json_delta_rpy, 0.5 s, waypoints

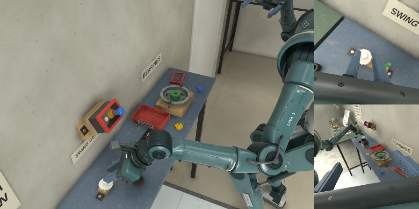R 329 -50 1146, 14 96 -25, 99 -13 8, 110. L 379 755 870, 59 39 -70, 56 -83 1, 26. Camera -31 1033 1530, 49 -60 -64, -78 -63 0

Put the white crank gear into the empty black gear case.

{"right": {"position": {"x": 0.1, "y": 0.1, "z": 0.0}}, "left": {"position": {"x": 12.0, "y": 9.8, "z": -27.2}}}
